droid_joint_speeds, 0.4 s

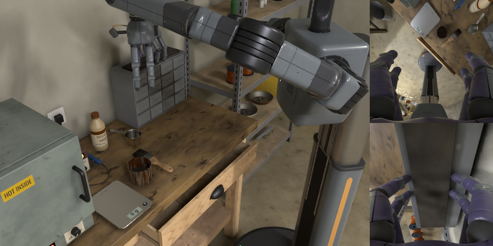R joints 51 71 -28 61 -114 105 -155, 592 -663 1198, 0 0 -100, 71 -71 1, 92, tips 22 -57 176, 22 55 176, -22 55 176, -22 -60 176. L joints 124 21 -107 70 -59 97 -43, 617 -3 1408, 0 0 -100, 0 -100 0, 151, tips 22 88 176, 22 -88 176, -22 -88 176, -22 88 176. Torso joints 814. Camera 583 1065 1889, -7 -84 -54, -99 10 -2

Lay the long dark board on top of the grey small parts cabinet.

[0.00, 0.14, 0.05, 0.25, 0.13, 0.16, 0.14, 0.30, 0.000, -0.032, 0.001, 0.000, 0.052, 0.001, 0.000, 0.050, 0.001, 0.000, -0.046, 0.001, 0.00, 0.01, 0.00, 0.01, 0.00, 0.00, 0.01, 0.00, 0.000, 0.000, 0.000, 0.000, 0.000, 0.000, 0.000, 0.000, 0.000, 0.000, 0.000, 0.000, 0.000]
